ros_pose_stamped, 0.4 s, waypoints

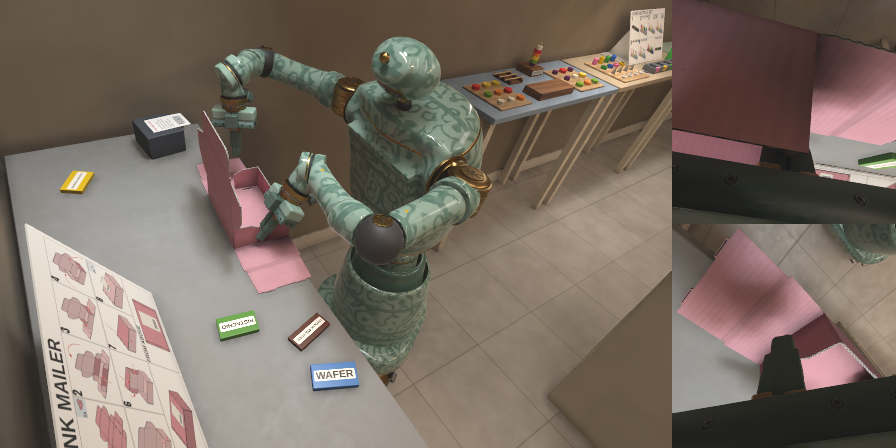R 466 -262 954, 5 20 -98, -82 56 7, 0. L 517 13 892, 59 -5 -81, 7 100 -1, 2. Base. Camera 845 704 1636, -47 -58 -67, -84 53 13
right_pose: {position: {x: 0.4664, y: -0.2618, z: 0.9543}, orientation: {x: -0.461, y: 0.881, z: 0.078, w: 0.070}}
right_gripper: {position: 0.0000}
left_pose: {position: {x: 0.5172, y: 0.0128, z: 0.8920}, orientation: {x: 0.034, y: 0.950, z: -0.014, w: 0.309}}
left_gripper: {position: 0.0024}
base: {forward: 0.0000, left: 0.0000, turn_left: 0.000}

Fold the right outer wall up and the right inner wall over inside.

right_pose: {position: {x: 0.4525, y: -0.2864, z: 0.9459}, orientation: {x: -0.339, y: 0.927, z: 0.139, w: 0.079}}
right_gripper: {position: 0.0003}
left_pose: {position: {x: 0.5069, y: 0.0129, z: 0.8885}, orientation: {x: 0.014, y: 0.952, z: -0.008, w: 0.306}}
left_gripper: {position: 0.0003}
base: {forward: 0.0001, left: 0.0000, turn_left: 0.000}
